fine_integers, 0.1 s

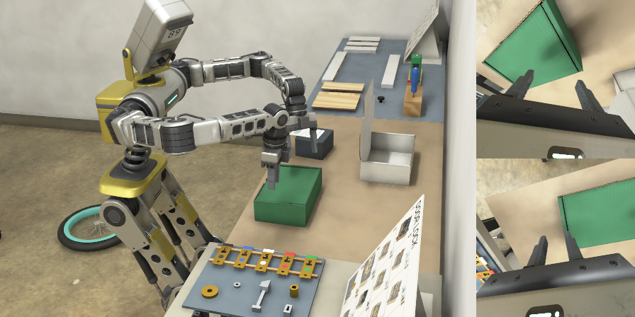R 480 -178 161, -6 0 -100, 4 100 0, 33. L 522 54 147, 17 -30 -94, 75 66 -7, 82. Base. Camera 833 -1593 989, -27 85 -46, 96 28 -6
48034,-17833,16118,-609,-30805,-7,3344,52231,5394,14715,11546,25951,-2996,8223,0,0,0

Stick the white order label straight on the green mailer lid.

49190,-18462,16217,-618,-30677,33,3344,49613,11177,14807,13196,24375,-994,7323,-2,-4,-5
